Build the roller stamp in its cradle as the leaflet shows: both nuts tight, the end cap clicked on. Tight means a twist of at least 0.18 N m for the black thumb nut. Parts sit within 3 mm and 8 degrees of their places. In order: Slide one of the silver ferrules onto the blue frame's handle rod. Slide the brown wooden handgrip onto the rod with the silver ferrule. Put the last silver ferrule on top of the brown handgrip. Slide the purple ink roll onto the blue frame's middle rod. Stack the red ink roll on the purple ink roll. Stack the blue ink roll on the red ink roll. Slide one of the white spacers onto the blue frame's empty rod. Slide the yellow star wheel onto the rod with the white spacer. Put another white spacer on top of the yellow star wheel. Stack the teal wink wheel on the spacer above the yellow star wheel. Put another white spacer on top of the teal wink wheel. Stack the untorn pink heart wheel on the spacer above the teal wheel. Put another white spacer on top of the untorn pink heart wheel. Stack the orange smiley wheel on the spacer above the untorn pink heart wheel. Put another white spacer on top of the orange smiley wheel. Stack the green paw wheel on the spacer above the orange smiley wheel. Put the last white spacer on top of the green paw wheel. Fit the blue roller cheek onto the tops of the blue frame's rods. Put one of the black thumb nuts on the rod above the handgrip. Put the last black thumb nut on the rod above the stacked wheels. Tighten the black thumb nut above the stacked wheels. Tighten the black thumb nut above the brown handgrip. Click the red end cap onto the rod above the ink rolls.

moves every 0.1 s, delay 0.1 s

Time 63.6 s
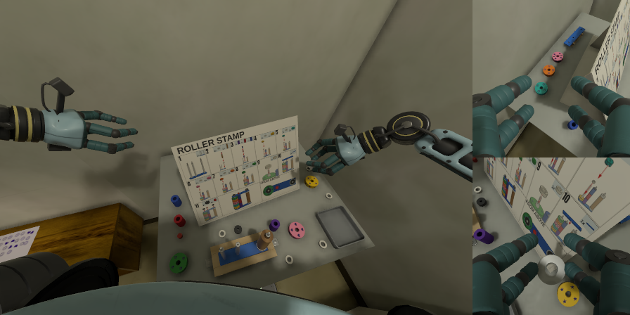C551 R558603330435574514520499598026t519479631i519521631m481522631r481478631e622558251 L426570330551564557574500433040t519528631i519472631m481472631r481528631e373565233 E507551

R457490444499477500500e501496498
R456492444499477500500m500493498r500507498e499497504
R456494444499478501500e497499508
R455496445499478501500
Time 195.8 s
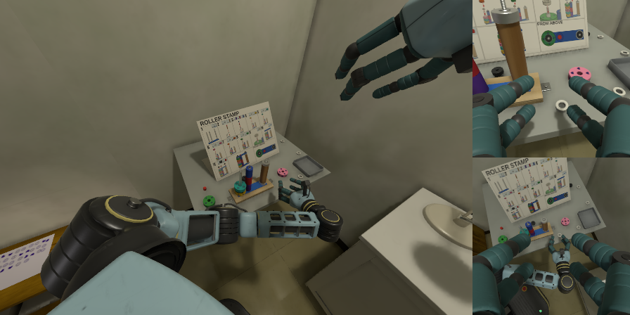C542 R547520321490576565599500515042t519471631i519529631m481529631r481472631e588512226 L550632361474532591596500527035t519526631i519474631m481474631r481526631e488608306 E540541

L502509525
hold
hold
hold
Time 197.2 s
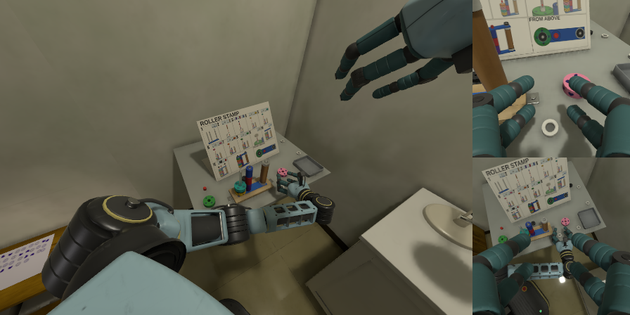C542 R547520320490575565599500515042t519471631i519529631m481529631r481472631e588512226 L551637372473534590596500529035t519526631i519474631m481474631r481526631e493606304 E540541

L499522498
L499520498
L499517499
L499511499
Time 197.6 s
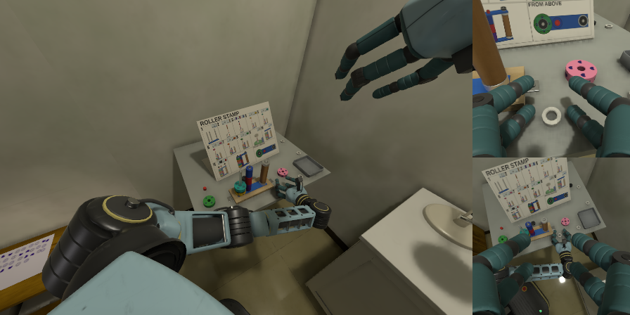C542 R547520320490575565599500515042t519471631i519529631m481529631r481472631e588512226 L551645372472534590596500529035t519526631i519474631m481474631r481526631e495605302 E540541

hold
hold
Lt500495500i500505500m500506500r500495500
hold
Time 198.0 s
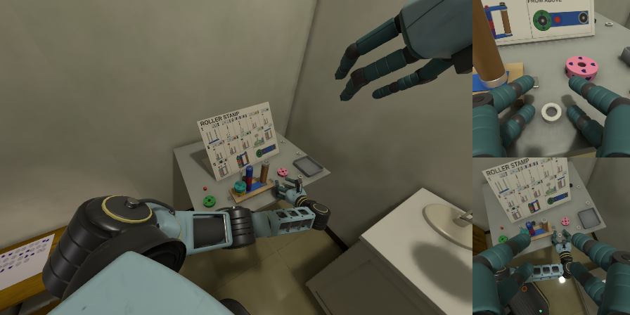C542 R547520321490575565599500515042t519471631i519529631m481529631r481472631e589512227 L552647372473533590596500529035t519526631i519474631m481474631r481526631e497604302 E540541

Li500505500
Lt500495500i500505500m500507499r500495500
Lt500495500i500505500m500507499r500495500
Lm500507499r500494500
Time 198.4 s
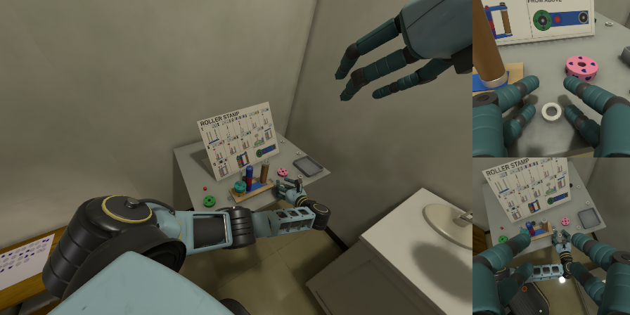C542 R547520321490575565599500515042t519471631i519529631m481529631r481472631e589512227 L552646372473534590596500529023t519519631i519480631m481474632r481523631e497604302 E540541

Lm500507499
Lm500507499r500494499
L498502500t500499500i500502500m500504499r500496499
L498494500t500495499i500508498m500510497r500490497
L498486500t500492497i500513495m500515495r500485495
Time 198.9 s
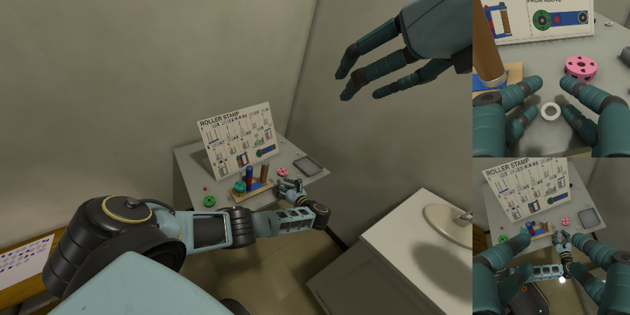C542 R547520321490575565599500515042t519471631i519529631m481529631r481472631e589512227 L552646372473534590596500529016t519516631i519484631m481477632r481521632e497604302 E540541

L498478500t500502500i500498500m500505500r500498500
L498477499
L498483499
Lt500502501m500503500
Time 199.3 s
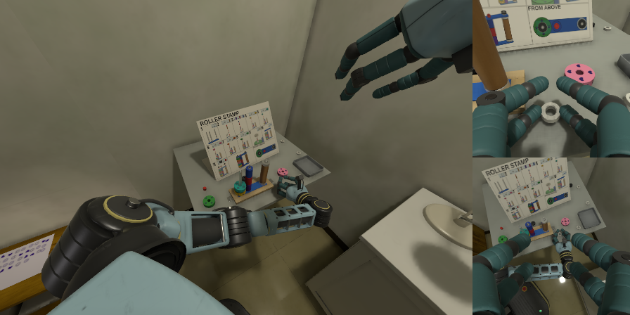C542 R547520320490575565599500515042t519471631i519529631m481529631r481472631e588512226 L551641372473535590596500529011t519515630i519487630m481482631r481518631e494606303 E540541

Lm500503500r500498500
Lm500504499
Lr500497499
Lr500496499
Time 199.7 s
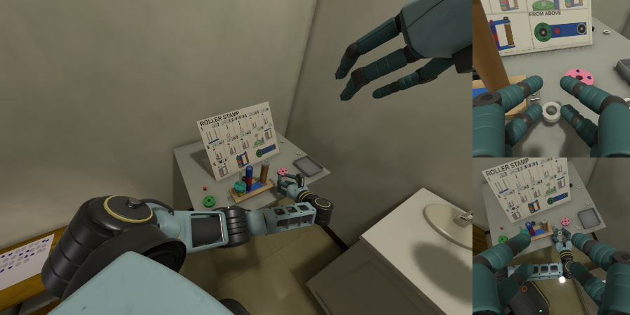C542 R547520321490575565599500515042t519471631i519529631m481529631r481472631e588512226 L551639372473534590596500529017t519517631i519484631m481482632r481519632e493606303 E540541

hold
L499498495500502500500
L497496488500507500500r500495498e481512503
L494494479500513500500
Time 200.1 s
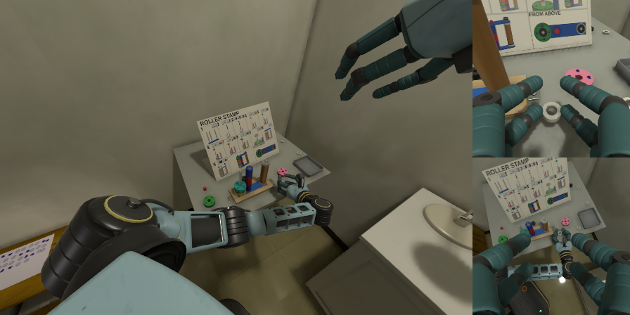C542 R547520320490575565599500515042t519471631i519529631m481529631r481472631e588512226 L551639371474534590596500528017t519517631i519483631m481483632r481518632e493607303 E540541

L489493470500518500500m500504498
L484493463500521500500r500495498
L479494460501523500500e438522500
L474497460501523500500e435515502
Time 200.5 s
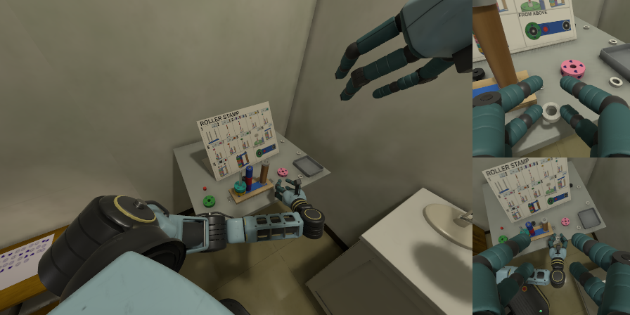C542 R547520320490575565599500515042t519471631i519529631m481529631r481472631e588512226 L548636361494535593600500507017t519517631i519483631m481483631r481518631e478615303 E540541

L470500463501523500500r500495498
L466502467501522500500
L464502473501523500500r500494499
L464501478501523500500m500505499
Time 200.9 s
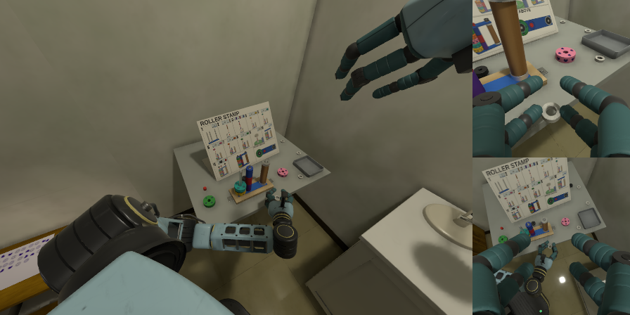C542 R547520321490575565599500515042t519471631i519529631m481529631r481472631e589512226 L539636349520534592598500479017t519517631i519483631m481482631r481517631e455619304 E540541

L464499483500523500500
L466496487500523500500e436464521
L468493490500523500500m500506498e440454524
L469490492501523500500r500494498
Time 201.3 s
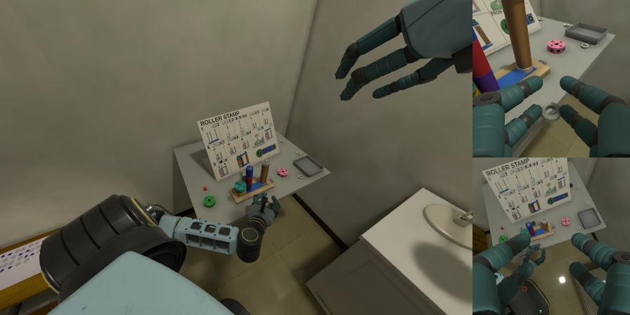C542 R547520321490575565599500515042t519471631i519529631m481529631r481472631e589512226 L527636343544534583588499453017t519517631i519483631m481482631r481517631e431611309 E540541

L470488494501523500500
L470484496501523500500m500506498
L471481498500523500500
L471476501500523500500
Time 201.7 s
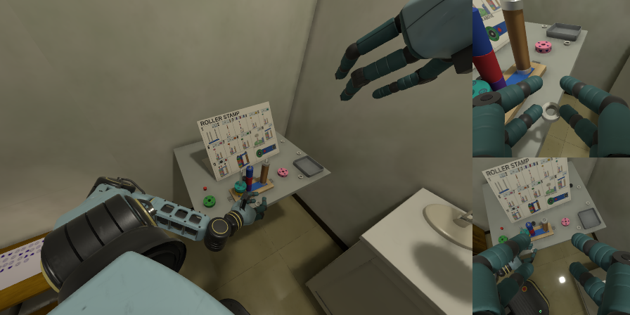C542 R547520321490575565599500515042t519471631i519529631m481529631r481472631e589512226 L517632341565534568572500431017t519517631i519483631m481483631r481517632e413591317 E540541

L471472503500524501500m500507498
L471466507500524501500r500493497
L471460510500524501500
L472455516500524500500
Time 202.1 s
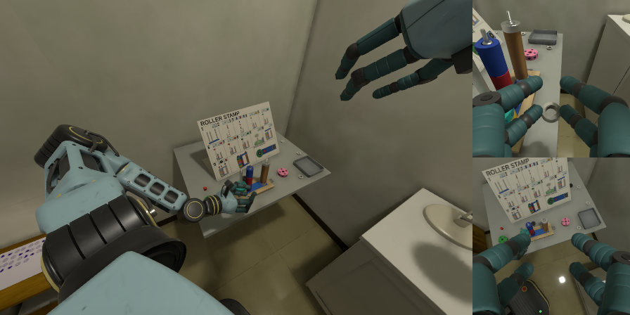C542 R547520321490575565599500515042t519471631i519529631m481529631r481472631e589512226 L508622342581534547550500414017t519517631i519483631m481483631r481517631e407557324 E540541

L473452524501523500500
L479455531500522501500
L487463538500519501500
L498475540500516501500e522480506
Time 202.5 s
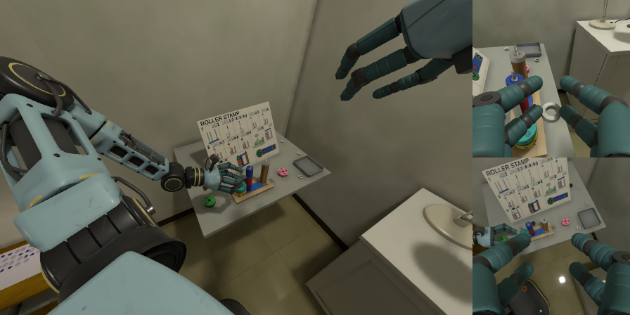C542 R547520321490575565599500515042t519471631i519529631m481529631r481472631e589512226 L500606350591533524526500403017t519517631i519483631m481483631r481517631e411526319 E540541

L507487538500511501500
L510494529500507500500m500508498r500492498
L507497516
hold
